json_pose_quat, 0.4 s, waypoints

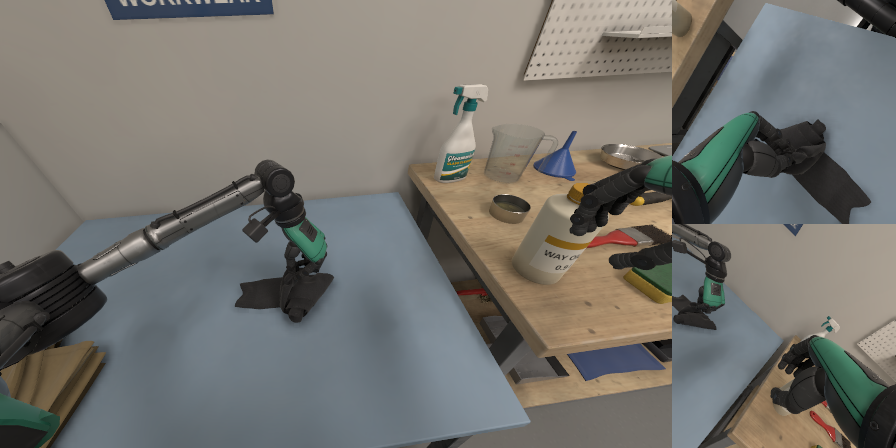R 411 -213 1112, 21 15 -97, 79 55 26, 30, tips 15 24 124, 21 69 125, 4 69 125, -13 70 122, -28 72 109. L 467 205 885, -2 41 -91, -3 91 41, 0, tips 15 -40 125, 23 -52 126, 4 -52 125, -13 -47 122, -27 -49 109. Base. Head 14 33. Camera 137 21 1316, 75 20 -63, 24 -97 -3
{"right": {"position": [0.411, -0.213, 1.112], "rotation": [0.061, 0.459, 0.879, 0.117], "gripper": 0.030, "thumb": [0.015, 0.024, 0.124], "index": [0.021, 0.069, 0.125], "middle": [0.004, 0.069, 0.125], "ring": [-0.013, 0.070, 0.122], "little": [-0.028, 0.072, 0.109]}, "left": {"position": [0.467, 0.205, 0.885], "rotation": [0.006, 0.015, -0.978, -0.209], "gripper": 0.000, "thumb": [0.015, -0.040, 0.125], "index": [0.023, -0.052, 0.126], "middle": [0.004, -0.052, 0.125], "ring": [-0.013, -0.047, 0.122], "little": [-0.027, -0.049, 0.109]}, "base": [0.000, 0.000, 0.000], "head": [0.244, 0.574]}

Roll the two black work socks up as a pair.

{"right": {"rotation": [0.062, 0.459, 0.879, 0.116], "gripper": 0.031, "index": [0.021, 0.070, 0.125], "middle": [0.004, 0.070, 0.125], "little": [-0.027, 0.073, 0.109]}, "left": {"position": [0.470, 0.182, 0.872], "rotation": [0.000, -0.011, -0.961, -0.275], "thumb": [0.017, -0.059, 0.117], "index": [0.020, -0.040, 0.121], "middle": [0.004, -0.047, 0.123], "little": [-0.028, -0.049, 0.109]}, "base": [0.000, 0.000, -0.001], "head": [0.237, 0.576]}
